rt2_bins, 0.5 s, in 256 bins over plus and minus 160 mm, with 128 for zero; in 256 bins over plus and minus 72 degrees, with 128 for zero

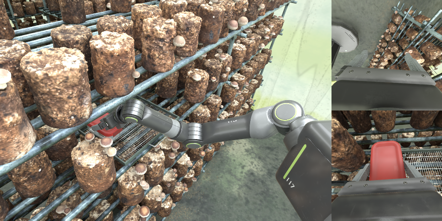R 731 -443 1249, 57 -52 -64, -67 -74 0, 97. L 638 247 1095, 15 -41 -90, 89 -35 30, 110. Camera 618 259 1850, -15 -77 -61, -99 14 7

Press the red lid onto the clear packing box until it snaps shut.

0 128 128 125 128 128 128 0 128 128 128 128 128 128 0
